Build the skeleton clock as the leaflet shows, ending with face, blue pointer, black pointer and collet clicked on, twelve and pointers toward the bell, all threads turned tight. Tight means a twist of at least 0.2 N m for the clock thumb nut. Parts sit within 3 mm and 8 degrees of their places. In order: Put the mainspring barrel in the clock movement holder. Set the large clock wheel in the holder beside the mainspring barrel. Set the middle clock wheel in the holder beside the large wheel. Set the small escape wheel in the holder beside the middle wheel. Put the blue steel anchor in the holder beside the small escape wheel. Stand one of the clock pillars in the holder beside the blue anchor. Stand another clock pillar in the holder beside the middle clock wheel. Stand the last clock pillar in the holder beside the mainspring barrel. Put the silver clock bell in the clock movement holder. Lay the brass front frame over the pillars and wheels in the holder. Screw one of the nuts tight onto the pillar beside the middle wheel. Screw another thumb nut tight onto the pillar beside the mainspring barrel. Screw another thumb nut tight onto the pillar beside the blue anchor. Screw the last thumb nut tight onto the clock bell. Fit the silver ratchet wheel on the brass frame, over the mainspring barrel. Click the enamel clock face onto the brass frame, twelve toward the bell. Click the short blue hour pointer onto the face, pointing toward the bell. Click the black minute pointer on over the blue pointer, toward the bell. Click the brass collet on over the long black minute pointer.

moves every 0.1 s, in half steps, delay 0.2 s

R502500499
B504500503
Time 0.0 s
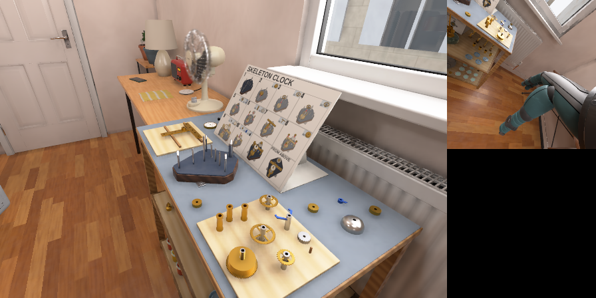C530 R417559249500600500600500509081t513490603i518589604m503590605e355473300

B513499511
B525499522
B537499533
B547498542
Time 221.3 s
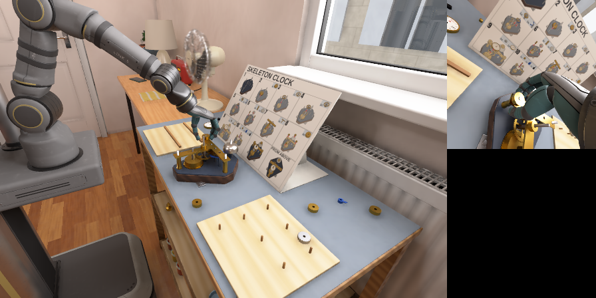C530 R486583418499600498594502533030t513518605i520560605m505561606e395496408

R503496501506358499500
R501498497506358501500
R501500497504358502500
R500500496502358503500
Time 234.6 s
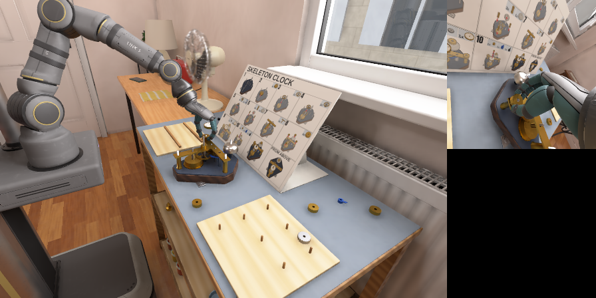C530 R487582419499600500587501451017t510524604i520554605m506554605e392500430

R500498500497540499500t509528488m499485493
R499498498
Rt511528488i497489496
Rt512527489m498484493
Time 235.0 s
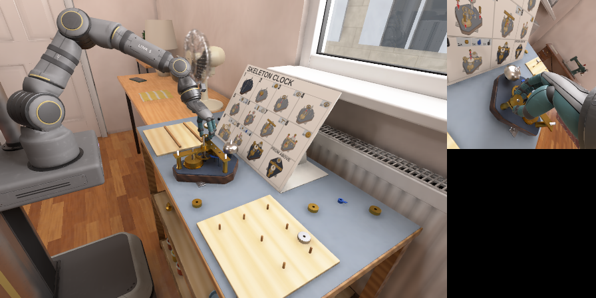C530 R487582419500600500564500423016t507525604i521553605m506554605e394508442

R501498497500500500500
R501498497500516500500
R501498497500544500500t512528488
R501500497500554500500
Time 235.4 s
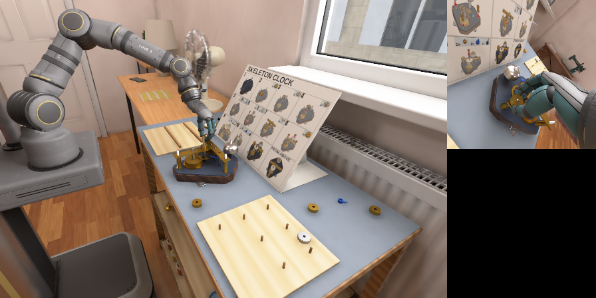C530 R487582419500600500563500423016t508525604i520553605m506554605e394508442

R501500497500542500500
Rt513528488
hold
hold
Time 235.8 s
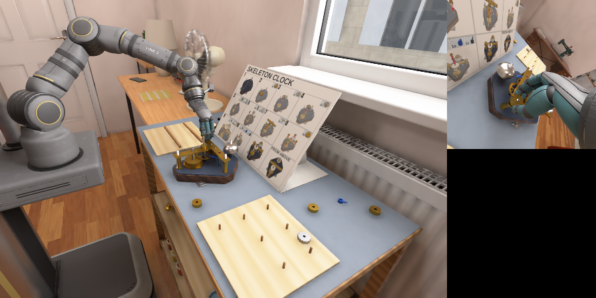C530 R487582419500600500544500410016t508525604i520553605m506554605e397513446

Rt514529488i497488496
R501498497500506500500
R501498497500530500500t515529487
R501498497500554500500
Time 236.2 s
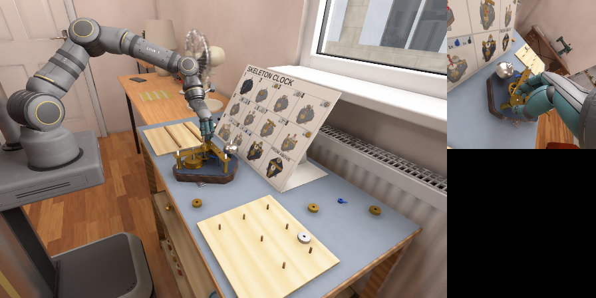C530 R487582419500600500542500409016t509525604i520553605m506554605e398514446

R501500497500552500500
hold
Rt507528487
hold
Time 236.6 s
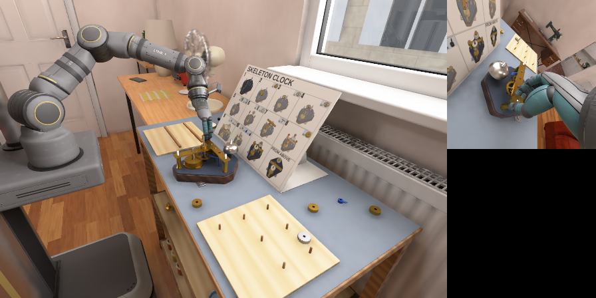C530 R487582419500600500520500402016t517525604i519552605m506554605e402518448

Rt495518492i499490496m499484492
Rt491508497i499490496m499487494
Rt493503500i500492498m499490496
R495498508501496502500t491492505i501500500m499498499
